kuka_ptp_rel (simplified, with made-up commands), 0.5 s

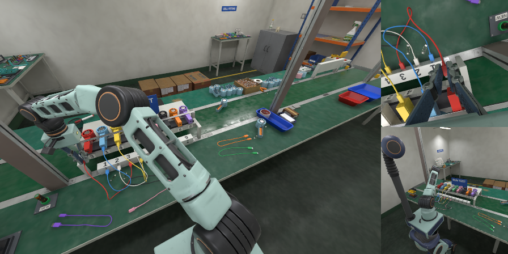R joints -19 56 38 60 -33 73 54, 550 383 172, 1 1 -100, 3 100 1, 11. Torso joints 323. Base. Camera -4 100 716, 67 -32 -67, -43 -90 0

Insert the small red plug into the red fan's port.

PTP_REL {A1 -1.64, A2 5.95, A3 -1.28, A4 -11.05, A5 -0.40, A6 3.57, A7 -5.27}
GRIP(0.0)
